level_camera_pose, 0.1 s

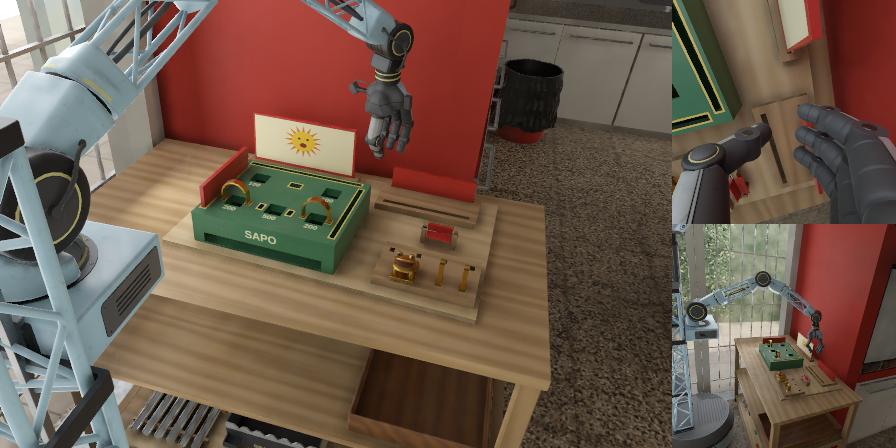R 151 609 1270, 7 99 9, 57 -12 81, 27, tips 0 -27 176, 30 24 178, 0 24 178, -30 24 178. Camera 777, 2 56 83, 100 -4 0
R538652567507599509557488581027t500500500i500500500m500500500r500500500

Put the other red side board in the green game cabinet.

R549655569506599511544488589027m500499500
